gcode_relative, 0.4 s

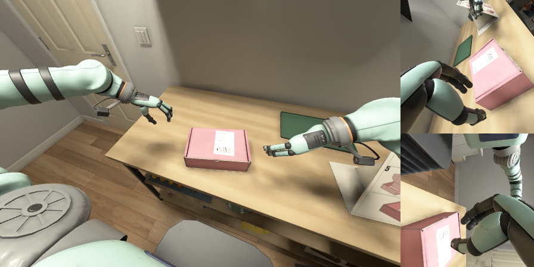R 404 -76 188, 31 49 -82, -68 71 16, 26, tips 13 20 105, 18 59 105, 3 59 105. L 403 293 192, 8 -16 -98, -44 88 -18, 40, tips 13 -13 105, 18 -66 105, 4 -66 105. Base. Head 21 42. Camera 138 31 511, 60 26 -76, 35 -93 -5

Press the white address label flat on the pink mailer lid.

T1 G91 G1 X0.2 Y-4.7 Z3.7 A0.0 B0.0 C0.0 S35.2
T1 M100 (thumb) -0.2 -5.5 0.0
T1 M100 (index) 0.0 4.8 0.4
T1 M100 (middle) 0.0 5.3 0.0
T2 G91 G1 X-2.6 Y2.6 Z3.4 A0.0 B0.0 C0.0 S46.9
T2 M100 (thumb) -0.1 4.0 0.0
T2 M100 (index) 0.0 -3.8 0.0
T2 M100 (middle) 0.0 -3.8 0.0
